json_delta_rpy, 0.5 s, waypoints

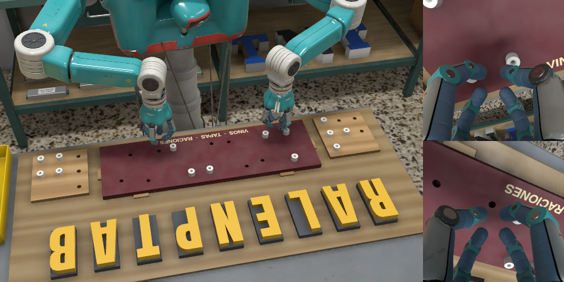R 439 -164 82, 0 -1 -100, 46 89 -1, 22, tips 0 -18 122, 18 0 122, 0 18 123, -18 0 123. L 478 169 81, 0 1 -100, 30 -95 -1, 24, tips 0 19 123, 19 0 122, 0 -19 123, -19 0 122. Base. Camera 1440 -298 1115, -66 19 -73, 28 96 0

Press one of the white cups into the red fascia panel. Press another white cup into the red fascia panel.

{"right": {"position": {"x": -32.7, "y": -183.5, "z": 0.5}, "rotation": {"roll": 0.0, "pitch": 0.1, "yaw": 0.0}, "grip": 0.20, "thumb": {"thumb_x": 0.0, "thumb_y": -1.1, "thumb_z": 0.7}, "index": {"index_x": 1.9, "index_y": 0.0, "index_z": 1.2}, "middle": {"middle_x": 0.0, "middle_y": 1.8, "middle_z": 0.2}, "ring": {"ring_x": -1.7, "ring_y": 0.0, "ring_z": 0.5}}, "left": {"position": {"x": 28.8, "y": 139.5, "z": 1.3}, "rotation": {"roll": 0.1, "pitch": 0.1, "yaw": 0.0}, "grip": 0.20, "thumb": {"thumb_x": 0.0, "thumb_y": 0.1, "thumb_z": 0.0}, "index": {"index_x": 0.3, "index_y": 0.0, "index_z": -0.1}, "middle": {"middle_x": 0.0, "middle_y": -0.7, "middle_z": -0.1}, "ring": {"ring_x": -0.7, "ring_y": 0.0, "ring_z": 0.3}}}
